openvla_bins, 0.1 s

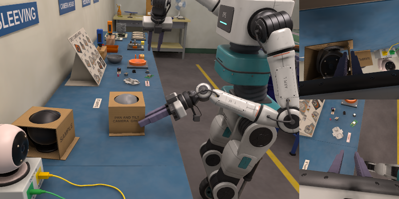R 21 -256 1228, -9 59 80, 99 -1 11, 36. L -30 86 957, -89 44 9, 11 41 -91, 13. Base. Camera 517, 4 -91 -40

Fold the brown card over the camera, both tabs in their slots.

128 128 128 128 128 128 72 128 128 128 129 128 128 27 128 128 128
